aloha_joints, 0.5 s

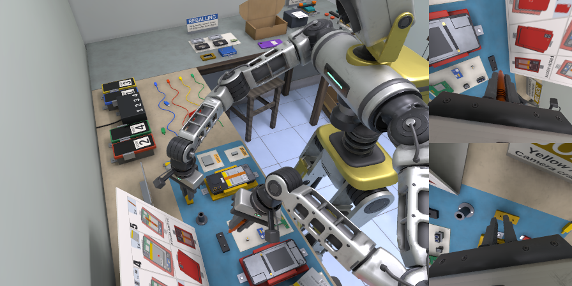R joints 67 0 -77 50 -116 84 8, 524 4 841, 0 0 -100, 66 -75 0, 14. L joints 47 59 -61 130 -131 78 136, 415 195 934, 44 -12 -89, 84 -29 45, 14. Torso joints 448. Base. Camera 523 553 1615, -12 -69 -71, -98 20 -3
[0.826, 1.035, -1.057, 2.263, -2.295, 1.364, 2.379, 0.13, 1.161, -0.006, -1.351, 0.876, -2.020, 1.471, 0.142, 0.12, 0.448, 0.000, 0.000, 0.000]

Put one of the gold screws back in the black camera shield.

[0.826, 1.034, -1.056, 2.263, -2.295, 1.364, 2.380, 0.00, 1.143, -0.020, -1.361, 0.838, -2.028, 1.441, 0.126, 0.12, 0.448, 0.000, 0.000, 0.000]
